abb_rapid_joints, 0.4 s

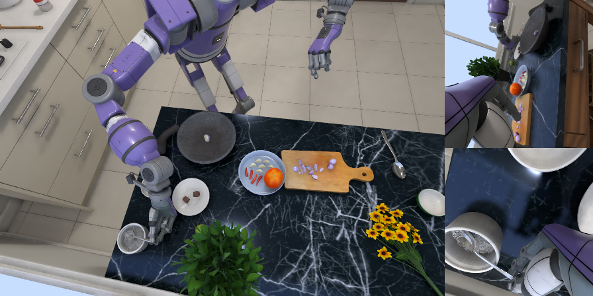R joints 94 79 -75 86 42 -49 -99, 571 -614 59, 68 -72 -12, 5 21 -98, 0, tips 16 39 124, 24 52 126, 7 50 125, -10 42 56. L joints 112 76 -72 134 91 -45 -40, 459 150 160, 55 -5 -83, -4 100 -9, 25, tips 15 -19 125, 15 -74 126, 6 -44 74, -10 -40 66. Torso joints 347. Camera 746 -420 773, -38 19 -91, 58 81 -7
T_ROB_R: MoveAbsJ [94.0,78.5,-75.0,86.0,42.3,-49.3,-99.3], vmax, fine, tool0;
T_ROB_R: g_MoveTo 0.0;
T_ROB_R: Set_thumb [15.9,38.9,124.4];
T_ROB_R: Set_index [23.7,52.2,125.5];
T_ROB_R: Set_middle [6.7,50.4,125.2];
T_ROB_R: Set_ring [-10.1,42.1,56.4];
T_ROB_L: MoveAbsJ [112.1,76.4,-72.1,133.6,91.0,-45.4,-39.6], vmax, fine, tool0;
T_ROB_L: g_MoveTo 24.9;
T_ROB_L: Set_thumb [15.0,-19.0,124.8];
T_ROB_L: Set_index [15.0,-74.2,125.6];
T_ROB_L: Set_middle [6.3,-43.6,74.0];
T_ROB_L: Set_ring [-9.8,-40.5,65.7];
Set_torso [346.8];

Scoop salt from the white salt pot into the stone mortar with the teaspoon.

T_ROB_R: MoveAbsJ [95.2,78.7,-76.3,90.2,40.7,-55.8,-111.4], vmax, fine, tool0;
T_ROB_R: Set_thumb [16.3,50.1,120.5];
T_ROB_R: Set_index [22.1,46.8,123.5];
T_ROB_R: Set_middle [5.7,45.1,122.6];
T_ROB_R: Set_ring [-10.1,41.7,56.5];
T_ROB_L: Set_thumb [15.1,-19.1,124.8];
T_ROB_L: Set_index [15.4,-74.2,125.6];
T_ROB_L: Set_middle [6.3,-43.9,74.1];
T_ROB_L: Set_ring [-9.8,-40.4,65.8];
